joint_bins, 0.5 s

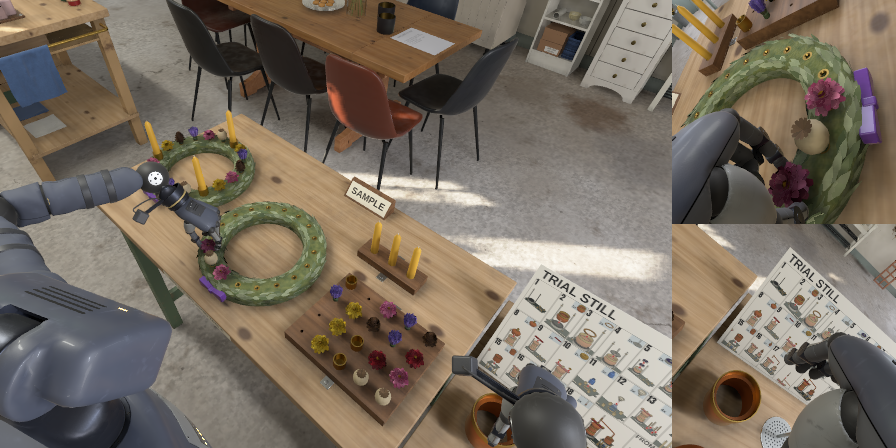R joints 92 82 -66 120 80 -83 37, 469 -363 216, 0 0 -100, 100 0 0, 96, tips 15 -12 123, 21 106 124, 4 106 125, -13 107 122, -28 104 102. L joints 46 89 -55 105 118 -58 -57, 430 394 30, 0 0 -100, -48 88 0, 18, tips 15 -24 124, 15 -70 125, 7 -45 63, -10 -42 56, -22 -42 51. Torso joints 649. Base. Camera 104 -287 869, 53 42 -73, 65 -76 4

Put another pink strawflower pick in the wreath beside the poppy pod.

128 128 128 128 128 128 128 255 128 128 128 128 128 128 128 128 128 128 128 128 128 128 128 128 128 128 128 128 129 128 9 128 132 129 127 124 129 128 128 128 128 128 128 128 128 128 128 128 128 128
